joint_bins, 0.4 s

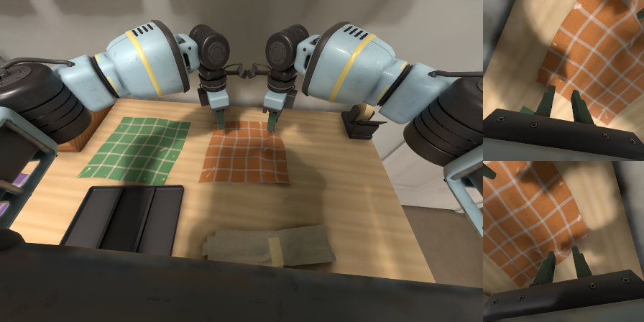R joints 121 10 -89 63 88 -91 -20, 617 -56 63, 0 -1 -100, 95 -30 0, 32. L joints 120 19 -88 71 88 -91 -16, 612 111 59, 0 -1 -100, -92 -39 1, 32. Torso joints 341. Base. Head 5 55. Camera 208 6 430, 57 5 -82, 9 -100 0

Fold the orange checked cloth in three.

128 132 129 140 128 126 77 75 132 133 123 142 132 130 82 73 127 128 128 128 128 128
